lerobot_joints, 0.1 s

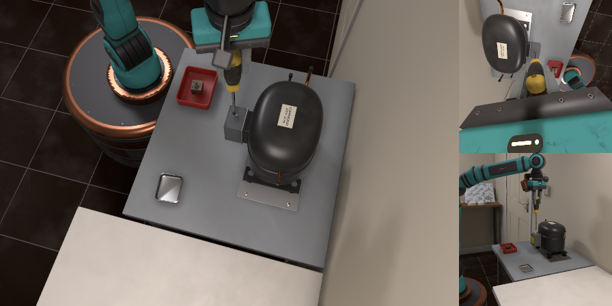R joints 13 2 75 -1 102 -147, 645 -135 334, 2 -2 -100, -72 -70 0, 31. Camera 876 -419 864, -24 27 -93, 79 61 -3
{"j1.pos": 12.8, "j2.pos": 2.1, "j3.pos": 74.8, "j4.pos": -0.7, "j5.pos": 101.7, "j6.pos": -147.2, "grip.pos": 28}

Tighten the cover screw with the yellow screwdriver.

{"j1.pos": 12.5, "j2.pos": 2.6, "j3.pos": 74.6, "j4.pos": -0.1, "j5.pos": 102.4, "j6.pos": -147.9, "grip.pos": 20}
